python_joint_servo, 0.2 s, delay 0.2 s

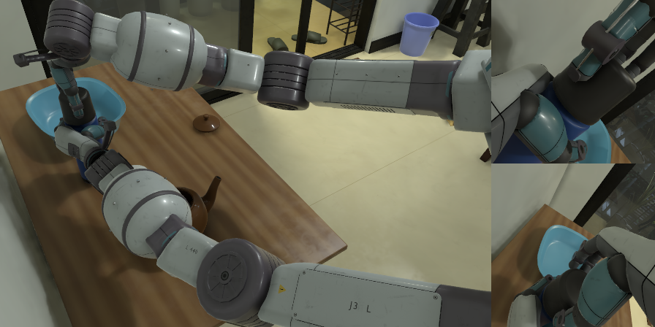R joints 98 23 -42 62 16 -97 63, 996 -309 949, -1 -1 -100, 66 -75 0, 77, tips 24 10 153, 34 108 155, 9 108 155. L joints 93 -10 -69 32 77 0 59, 1006 -350 850, 20 -95 -24, -98 -20 -1, 27, tips 21 -23 152, 29 -77 152, 6 -63 153. Torso joints 385. Camera 454 429 1549, 12 -71 -69, -98 -20 4
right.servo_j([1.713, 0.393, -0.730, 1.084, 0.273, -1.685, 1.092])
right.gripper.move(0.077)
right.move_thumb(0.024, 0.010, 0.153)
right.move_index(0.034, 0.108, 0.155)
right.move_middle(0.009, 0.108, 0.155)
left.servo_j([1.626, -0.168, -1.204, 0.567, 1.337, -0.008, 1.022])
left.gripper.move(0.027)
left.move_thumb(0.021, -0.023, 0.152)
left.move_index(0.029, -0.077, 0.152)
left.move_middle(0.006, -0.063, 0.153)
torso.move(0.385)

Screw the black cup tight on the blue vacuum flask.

right.servo_j([1.660, 0.532, -0.670, 1.162, 0.727, -1.336, 0.282])
right.gripper.move(0.073)
right.move_thumb(0.021, 0.013, 0.152)
right.move_index(0.034, 0.106, 0.155)
right.move_middle(0.009, 0.107, 0.155)
left.servo_j([1.634, -0.162, -1.234, 0.570, 1.359, -0.004, 1.036])
left.gripper.move(0.012)
left.move_thumb(0.023, -0.046, 0.149)
left.move_index(0.030, -0.068, 0.150)
left.move_middle(0.007, -0.053, 0.148)
